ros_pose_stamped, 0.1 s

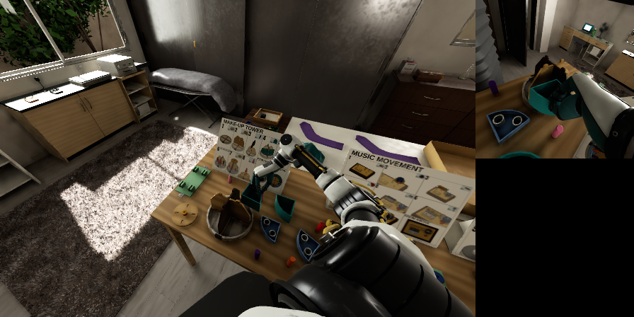R 365 -376 142, -26 34 -90, 51 84 17, 0, tips 14 39 124, 23 51 126, 5 52 125, -10 43 56, -22 42 51. Base. Head -34 43. Camera 60 -54 741, 60 -41 -68, -56 -83 0
pose: {position: {x: 0.3651, y: -0.3762, z: 0.1420}, orientation: {x: -0.247, y: -0.944, z: -0.136, w: 0.172}}
gripper: {position: 0.0000}
thumb: {thumb_x: 0.0144, thumb_y: 0.0391, thumb_z: 0.1236}
index: {index_x: 0.0230, index_y: 0.0509, index_z: 0.1258}
middle: {middle_x: 0.0054, middle_y: 0.0523, middle_z: 0.1251}
ring: {ring_x: -0.0103, ring_y: 0.0430, ring_z: 0.0559}
little: {little_x: -0.0219, little_y: 0.0422, little_z: 0.0506}
base: {forward: 0.0000, left: 0.0000, turn_left: 0.000}
head: {pan: -0.600, tilt: 0.749}

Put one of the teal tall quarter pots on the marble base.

pose: {position: {x: 0.3707, y: -0.3519, z: 0.1178}, orientation: {x: -0.195, y: -0.956, z: -0.130, w: 0.175}}
thumb: {thumb_x: 0.0197, thumb_y: 0.0721, thumb_z: 0.1066}
index: {index_x: 0.0182, index_y: 0.0313, index_z: 0.1163}
middle: {middle_x: 0.0049, middle_y: 0.0353, middle_z: 0.1150}
ring: {ring_x: -0.0106, ring_y: 0.0426, ring_z: 0.0555}
little: {little_x: -0.0214, little_y: 0.0417, little_z: 0.0508}
base: {forward: 0.0000, left: 0.0001, turn_left: 0.000}
